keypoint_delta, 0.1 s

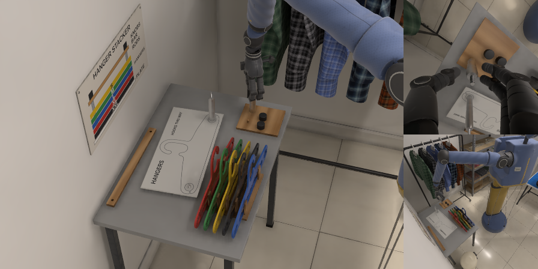R 148 1606 1849, 1 100 0, 22 0 -98, 44, tips 0 -34 176, 15 33 178, -15 32 178. Base. Camera 2504, -2 71 71, 100 3 0

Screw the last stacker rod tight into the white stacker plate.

R500500500502500492498500509t500505500i500496500m500496500 B500500500
